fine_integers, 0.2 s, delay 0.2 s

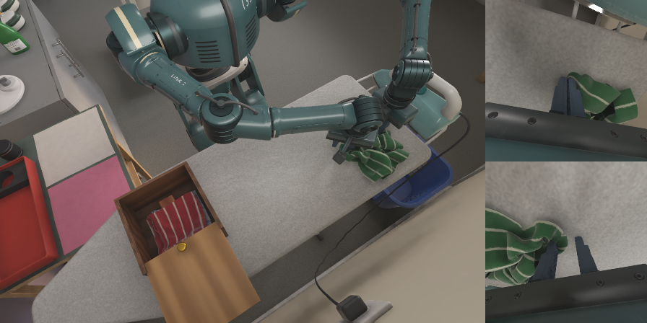R 468 153 141, -14 17 -97, -77 -64 0, 29. L 482 285 133, 7 1 -100, 100 0 7, 2. Base. Camera 660 -255 813, -40 19 -90, 52 85 -6
46757,15348,14146,-27439,12839,3090,2869,48242,28455,13263,21890,21965,835,162,0,0,0

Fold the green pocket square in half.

46846,15403,13897,-27354,12815,3117,2869,48285,28571,12860,21900,21970,800,0,-6,-1,-1
